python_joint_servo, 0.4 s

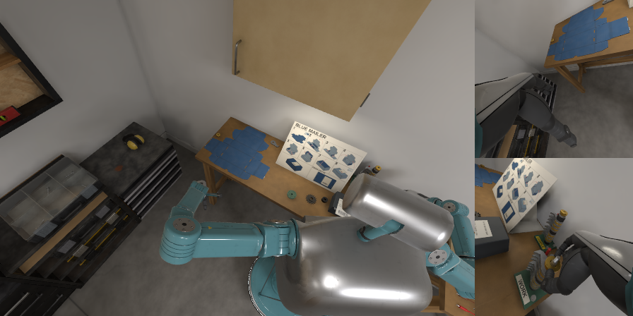R joints -34 53 44 112 84 -65 -9, 330 -467 156, -3 26 -97, 99 10 0, 17, tips 17 24 107, 17 67 108, 7 45 63. L joints 32 121 -64 122 79 -26 38, 285 526 192, -17 -4 -98, -95 -26 17, 96, tips 15 12 123, 21 -106 124, 4 -106 125. Torso joints 374. Base. Camera -133 383 1149, 57 -1 -82, 4 -100 4
right.servo_j([-0.596, 0.916, 0.762, 1.957, 1.460, -1.134, -0.161])
right.gripper.move(0.017)
right.move_thumb(0.017, 0.024, 0.107)
right.move_index(0.017, 0.067, 0.108)
right.move_middle(0.007, 0.045, 0.063)
left.servo_j([0.556, 2.117, -1.110, 2.137, 1.371, -0.446, 0.659])
left.gripper.move(0.096)
left.move_thumb(0.015, 0.012, 0.123)
left.move_index(0.021, -0.106, 0.124)
left.move_middle(0.004, -0.106, 0.125)
torso.move(0.374)
base.move(0.000, 0.000, 0.000)

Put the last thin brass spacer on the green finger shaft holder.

right.servo_j([-0.587, 0.903, 0.721, 1.936, 1.444, -1.103, -0.186])
right.gripper.move(0.002)
right.move_thumb(0.017, 0.027, 0.105)
right.move_index(0.018, 0.062, 0.106)
